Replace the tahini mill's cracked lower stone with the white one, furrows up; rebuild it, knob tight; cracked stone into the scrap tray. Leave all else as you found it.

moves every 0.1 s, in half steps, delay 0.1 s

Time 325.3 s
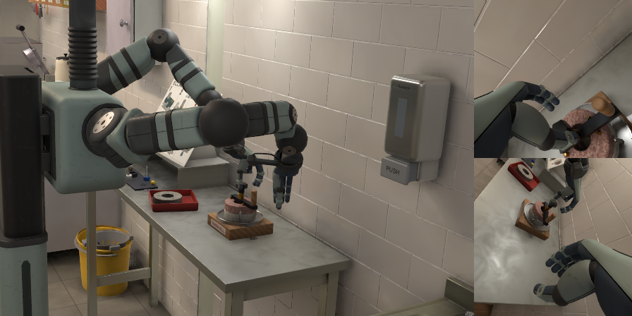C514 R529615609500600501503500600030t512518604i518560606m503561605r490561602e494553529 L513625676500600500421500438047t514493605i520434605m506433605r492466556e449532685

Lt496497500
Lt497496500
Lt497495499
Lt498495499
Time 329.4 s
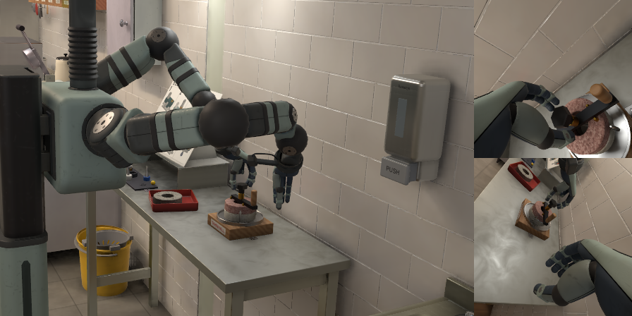C514 R529615610500600500503500600030t512518604i518560606m503561605r490561602e494553529 L508625676500600500428500431042t512488605i520434605m506433605r492466556e449532685

L497498497501436501500
L497498500500438500500
L496500502500462500500
hold
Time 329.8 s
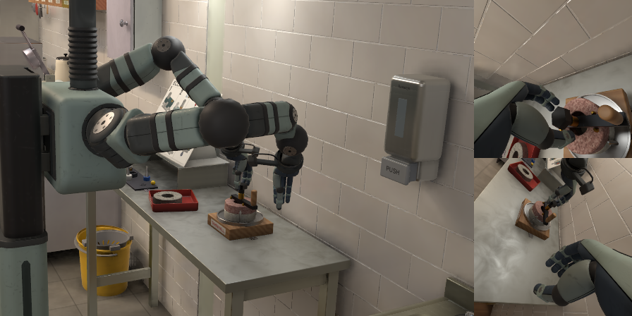C514 R529615609500600501503499600030t512518604i518560606m503561605r490561602e494553529 L508625675500600500466500406042t512488605i520434605m506433605r492466556e454537674

hold
hold
Lt501498500i500501501m500502500
L499498499t501495500i500505501m500505500
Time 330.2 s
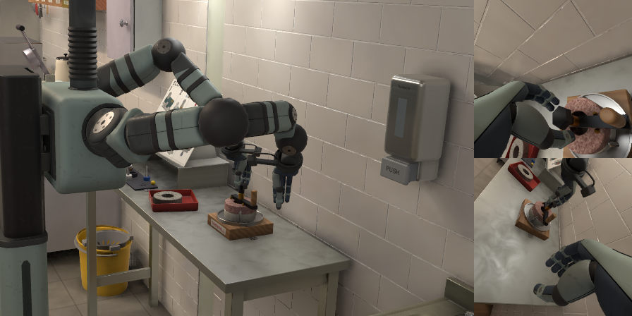C514 R529615610500600500503500600030t512518604i518560606m503561605r490561602e494553529 L508625676500600500466500406042t512488605i520434605m506434605r492466556e454538673

Li500505500
Lt500495500i500506500m500505500
Lt500495500i500507500m500505500
Lt500495500m500505500
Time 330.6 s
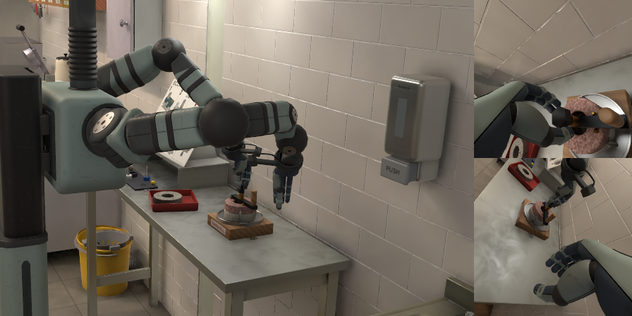C514 R529615609500600501503499600030t512518604i518560606m503561605r490561602e494553529 L508625675500600500466500406030t513483605i520440606m506440605r492466556e454538673

Lt500495500i500506500m500505500
Lt500494500i500502500m500505500
Lt501484495i499510497m499507497r500500499
Lt503468487i497517494m499514494r500500497
L497500500500502500500t505458477i496524490m499520489
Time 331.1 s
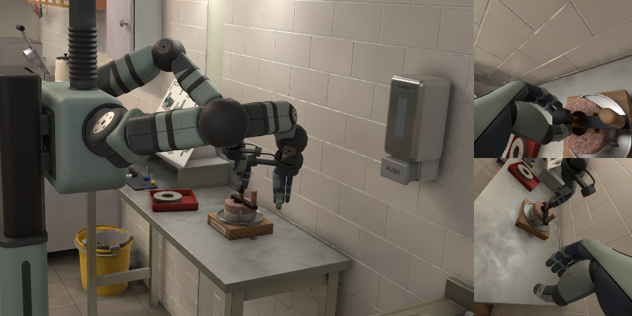C514 R529615609500600500503500600030t512518604i518560606m503561605r490561602e494553529 L508625675500600500466500406023t513479605i520443606m505443605r492466555e454538673

L497498500500514500500
L496498502499528499500t506459478i498525490m499521490r500500498
L496498502499536499500r500500498
L496498502500538500500r500500498
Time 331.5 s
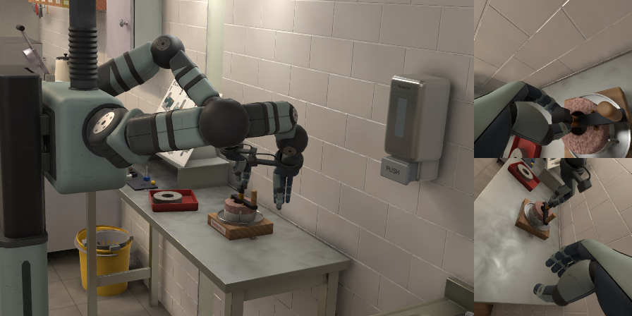C514 R529615609500600501503499600030t512518604i518560606m503561605r490561602e494553529 L508625676500600500450500414022t513478605i520444606m509444605r492466552e452535677

L500498500500536500500
L499498499500536500500t505459477i495523491r500500498e489492533
L499498499500536497500
L497498500499536499500
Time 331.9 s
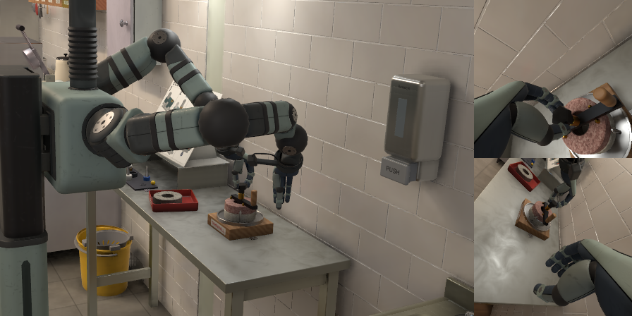C514 R529615610500600501503499600030t512518604i518560606m503561605r490561602e494553528 L508625676500600500428500431021t511478604i522445606m510443605r492466550e449532684

L497498500500538500500t508459477m494522489r500499498
L499498499500538500500
L499498499499538499500
L498498496499536499500
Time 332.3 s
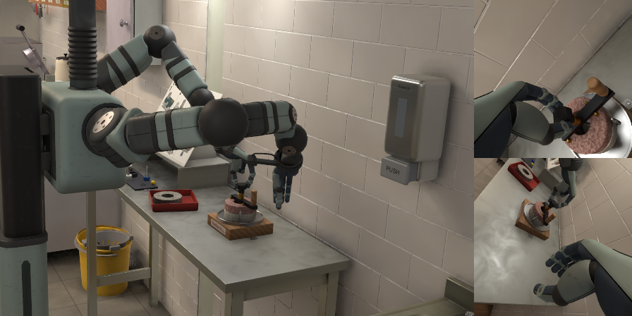C514 R529615610500600500503500600030t512518604i518560606m503561605r490561602e494553528 L508625676500600501412500453021t518479605i521444606m510445605r492465548e445530692

L500498494499530499500t500458477i495524490m494519490r500499499
L498498493499524499500
L497498495500520500500
L500498497500520500500t497459477i499527488m504509495r500499500
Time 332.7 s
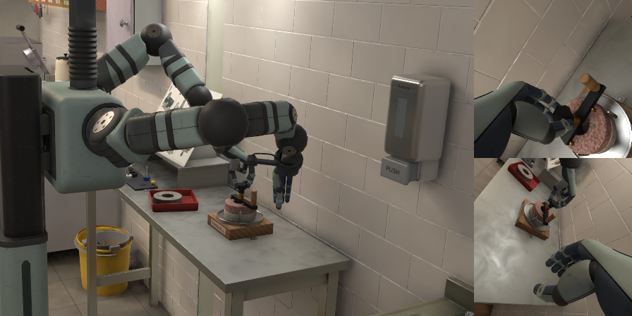C514 R529615610500600500503500600030t512518604i518560606m503561605r490561602e494553528 L508625676501600501405501470017t520476604i517442606m500452602r492464547e443530697

L500498497499520501500
L501498496497522500500t494461478i499529487m504507497
L502498491497536500500
L501498490497548500500t489460478i496529488
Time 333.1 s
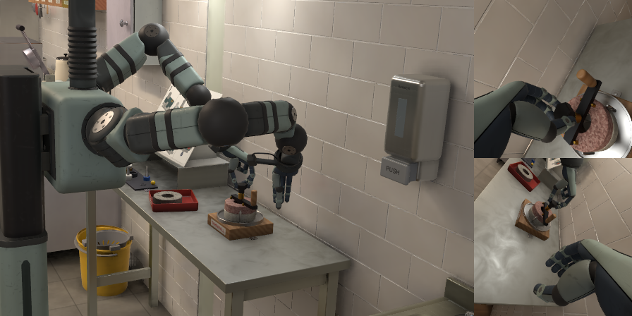C514 R529615610500600500503500600030t512518604i518560606m503561605r490561602e494553529 L508625677500600501401500488016t526476604i520441606m504453602r492464547e440530702

L499498489497542500500t487460478i497527489m501505498
L497498497500488500500t484460477i498526490m501503498
hold
hold
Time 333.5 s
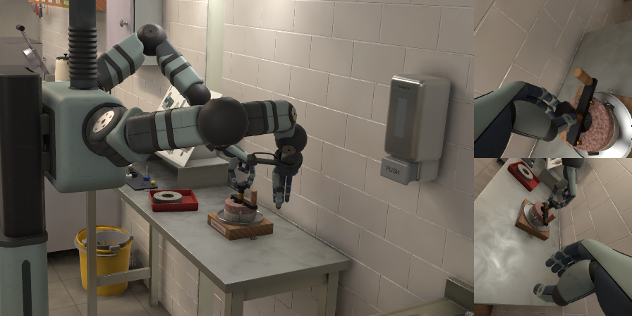C514 R529615609500600500503500600030t512518604i518560606m503561605r490561602e493553528 L508625677501600501401501490014t527475603i529443606m504454602r492464547e439530703

Lt485461477i488522491
hold
Lt491471487i491515496m500503499
L504496498t497494499i501506499m501501500
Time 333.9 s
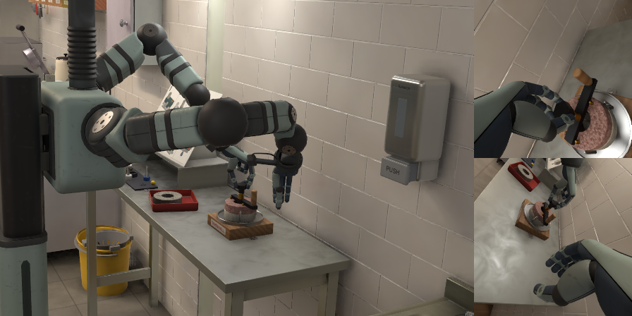C514 R529615610500600500503500600030t512518604i518560606m503561605r490561602e494553528 L507625677500600501400501491015t526474603i525440606m503453602r492464547e439530703

Lt501502500i505503499m501501500
Li503502499m501500500
Lt499501500i502501499m500498500
Li501499500m500497500
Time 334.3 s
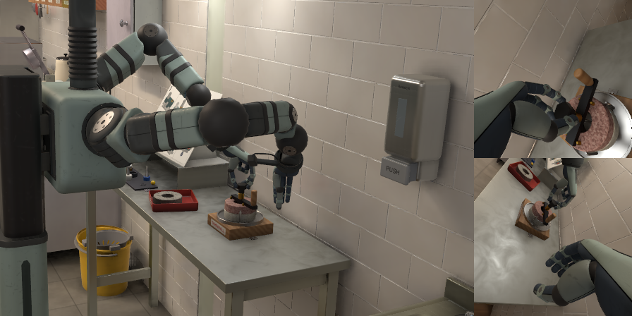C514 R529615610500600500503500600030t512518604i518560606m503561605r490561602e494553529 L508625677500600501400500491017t528478603i530442605m504454601r492464547e439530703

Lt494502501i498497500m500492502r500501502
Lt489505501i495495500m501485503r500501504
L500496497t486509500i493493500m501478503r500502505
Lt485512499i495493500m502473502r500502505
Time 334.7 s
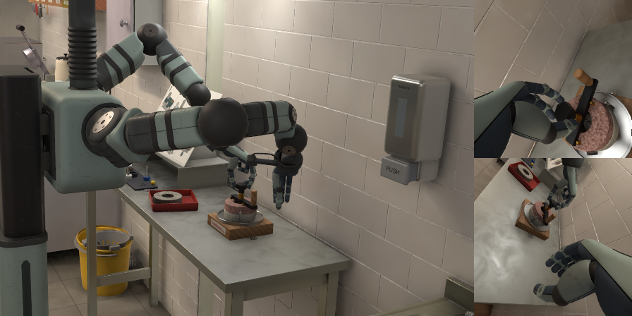C514 R529615609500600501503500600030t512518604i518560606m503561605r490561602e494553528 L508625677501600500400501491031t519483605i526437605m504441604r492465550e439530703

L497494500t490512499i495492500m501485501r500501504
L499478499t497506500i496495500m501496500r500500503
L493462499t501502501r500500502
L476452508m500504500
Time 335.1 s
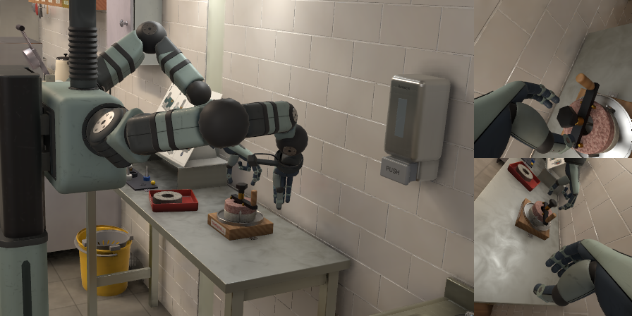C514 R529615609500600500503500600030t512518604i518560606m503561605r490561602e494553528 L508622676500600501400500491051t511493604i521430605m505427605r492466554e438529703

L455450524
L434456540t501499500
L421466553
L419470554
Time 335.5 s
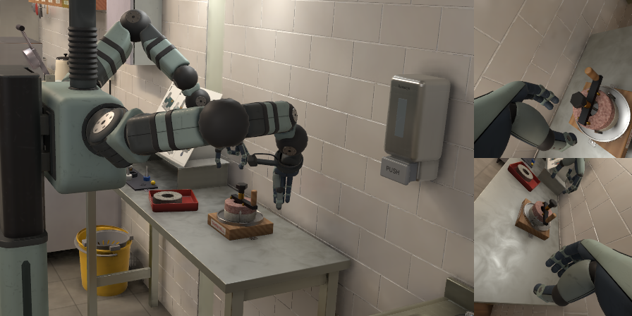C514 R529615609500600501503499600030t512518604i518560606m503561605r490561602e494553528 L495611684501600501400501491049t512492605i520430605m505430605r492466555e422520710

L428474548e419494546
L445480534e437502535
L464488522
L482494511
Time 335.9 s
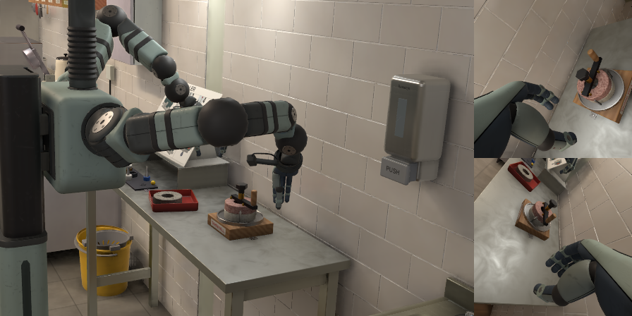C514 R529615610500600500503500600030t512518604i518560606m503561605r490561602e494553528 L483607691501600500400501491048t513491605i520430605m505430605r492466555e409519716

hold
hold
hold
hold
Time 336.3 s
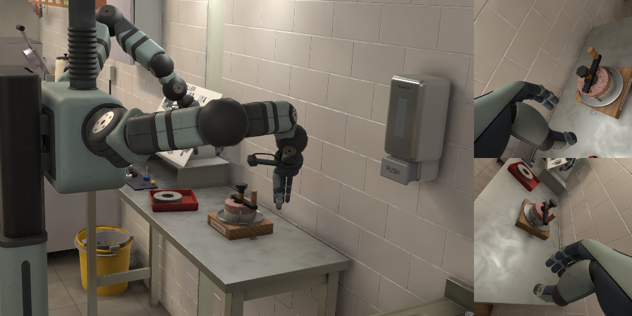C514 R529615610500600500503500600030t512518604i518560606m503561605r490561602e494553529 L482607692500600501400500491048t513491605i520430605m505430605r492466555e406520717

hold
hold
hold
hold
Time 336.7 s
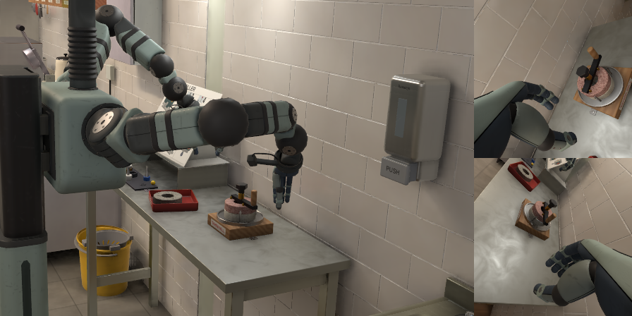C514 R529615610500600500503500600030t512518604i518560606m503561605r490561602e494553529 L482607692500600501400500491048t513491605i520430605m505430605r492466555e406520717

hold
hold
hold
hold
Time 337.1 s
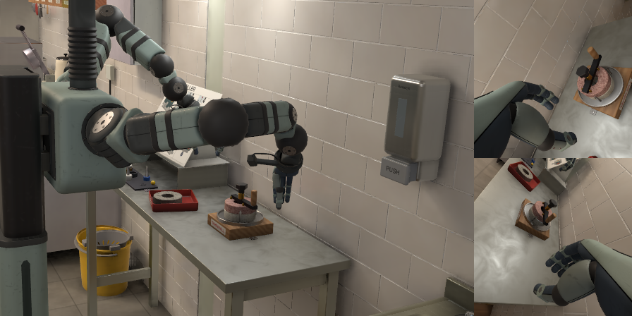C514 R529615610500600500503500600030t512518604i518560606m503561605r490561602e494553528 L482607692500600501400500491048t513491605i520430605m505430605r492466555e406520717

done
